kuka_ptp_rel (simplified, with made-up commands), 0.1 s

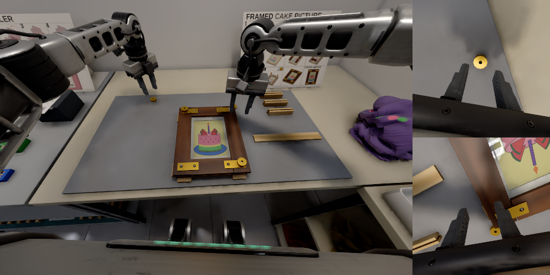R joints 101 26 -106 87 -79 80 67, 482 -99 86, -1 0 -100, 13 99 0, 41. L joints 88 23 -88 39 -92 89 -104, 613 255 71, -1 0 -100, 86 -51 0, 38. Torso joints 341. Base. Head 2 53. Camera 114 3 406, 60 2 -80, 4 -100 0

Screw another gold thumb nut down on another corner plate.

R: PTP_REL {A1 -1.11, A2 -2.94, A3 0.54, A4 -7.74, A5 0.23, A6 1.13, A7 -8.06}
L: PTP_REL {A1 0.01, A2 0.04, A3 0.00, A4 0.07, A5 0.00, A6 0.00, A7 0.03}
